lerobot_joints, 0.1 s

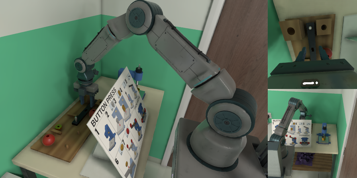R joints 21 54 7 84 -10 42 80, 626 -174 58, 0 -1 -100, -100 0 0, 44. Torso joints 593. Base. Camera 256 434 594, 18 -83 -52, -96 -27 11
{"j1.pos": 21.3, "j2.pos": 54.2, "j3.pos": 7.0, "j4.pos": 84.0, "j5.pos": -9.5, "j6.pos": 42.3, "j7.pos": 80.0, "grip.pos": 40, "t1.pos": 593.1, "forward.pos": 0.0, "left.pos": 0.0, "turn_left.pos": 0.0}

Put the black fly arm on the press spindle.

{"j1.pos": 21.1, "j2.pos": 56.9, "j3.pos": 6.4, "j4.pos": 83.4, "j5.pos": -9.6, "j6.pos": 40.1, "j7.pos": 79.9, "grip.pos": 40, "t1.pos": 593.1, "forward.pos": 0.0, "left.pos": 0.0, "turn_left.pos": 0.0}
